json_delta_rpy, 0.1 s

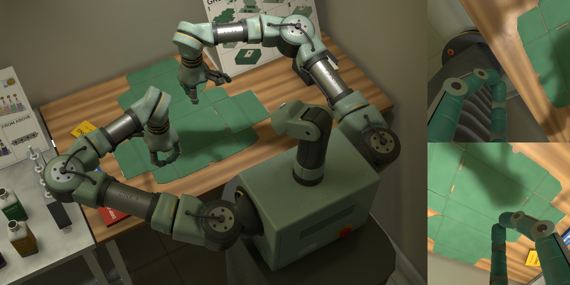R 518 52 1039, 0 0 -100, 0 100 0, 69, tips 0 -110 127, 8 4 147, -8 4 147. L 381 220 1002, 0 0 -100, 100 0 0, 70, tips 0 112 126, 7 -4 147, -7 -4 147. Base. Camera -495 460 2262, 55 -25 -80, -46 -89 -4

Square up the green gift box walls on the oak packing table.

{"right": {"position": {"x": 0.1, "y": -0.2, "z": -4.3}}, "left": {"position": {"x": -0.1, "y": -0.3, "z": -4.4}}}
